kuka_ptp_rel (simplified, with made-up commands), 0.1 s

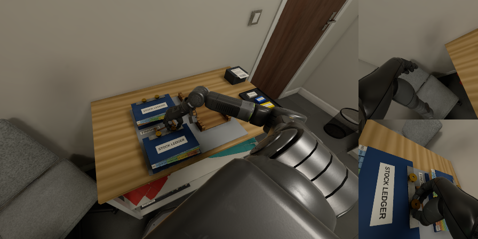R joints 14 59 -26 106 74 -57 -25, 409 -293 84, -1 0 -100, 67 74 -1, 18, tips 14 30 124, 24 64 126, 6 63 124, -10 41 57, -21 41 52. L joints 86 34 -50 97 58 -106 47, 525 172 441, 0 0 -100, -100 0 0, 96, tips 15 12 123, 21 -106 124, 4 -106 125, -13 -107 122, -28 -104 102. Torso joints 375. Base. Head -38 50. Camera 54 -49 662, 50 -40 -77, -62 -79 0

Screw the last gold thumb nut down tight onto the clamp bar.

R: PTP_REL {A1 -3.13, A2 -5.42, A3 4.30, A4 3.25, A5 -11.66, A6 -5.32, A7 12.09}
R: GRIP(4.1)
R: SET_thumb({thumb_x -0.2, thumb_y -1.6, thumb_z 0.7})
